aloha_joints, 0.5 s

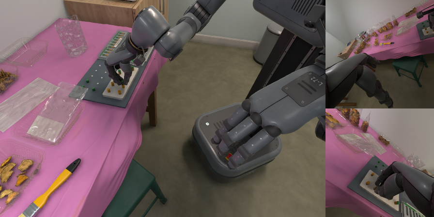R joints 33 14 -38 93 -6 -101 76, 609 -102 790, 0 0 -100, 81 -59 0, 3, tips 17 37 123, 24 55 124, 6 56 125, -13 41 63. L joints 10 19 3 144 19 -115 17, 449 274 935, 0 0 -100, -100 0 0, 96, tips 17 13 122, 29 -106 123, 6 -107 125, -18 -107 121. Torso joints 557. Camera 652 367 1206, -24 -58 -78, -93 37 1
[0.181, 0.338, 0.050, 2.509, 0.328, -2.011, 0.300, 1.00, 0.017, 0.013, 0.122, 0.029, -0.106, 0.123, 0.006, -0.107, 0.125, -0.018, -0.107, 0.121, 0.570, 0.243, -0.663, 1.616, -0.096, -1.763, 1.333, 0.03, 0.017, 0.037, 0.123, 0.024, 0.055, 0.124, 0.006, 0.056, 0.125, -0.013, 0.041, 0.063, 0.557]

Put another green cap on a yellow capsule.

[0.181, 0.338, 0.050, 2.510, 0.327, -2.011, 0.300, 1.00, 0.017, 0.013, 0.122, 0.029, -0.106, 0.123, 0.006, -0.107, 0.125, -0.018, -0.107, 0.121, 0.551, 0.243, -0.663, 1.607, -0.097, -1.732, 1.344, 0.03, 0.017, 0.036, 0.123, 0.024, 0.056, 0.124, 0.006, 0.057, 0.125, -0.013, 0.041, 0.063, 0.557]
